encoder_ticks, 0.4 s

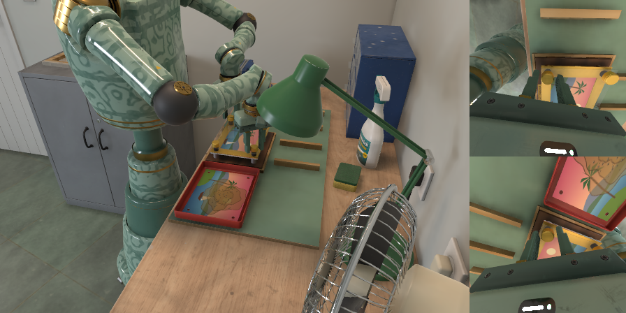R joints 61 25 -86 95 93 -100 157, 401 -81 963, -1 2 -100, -82 -58 0, 34. L joints 56 32 -92 121 87 -107 -158, 279 93 966, 0 0 -100, 98 -21 0, 33. Torso joints 486. Base. Camera 584 -968 1534, -22 80 -56, 97 26 -1
2739,2329,1074,3134,3102,907,3833,34,2681,2409,1004,3424,3036,832,252,33,486,0,0,2048

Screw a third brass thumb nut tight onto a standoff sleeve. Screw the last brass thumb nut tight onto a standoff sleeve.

2734,2327,1080,3133,3103,894,3205,38,2662,2411,1023,3425,3034,816,882,38,486,0,0,2048
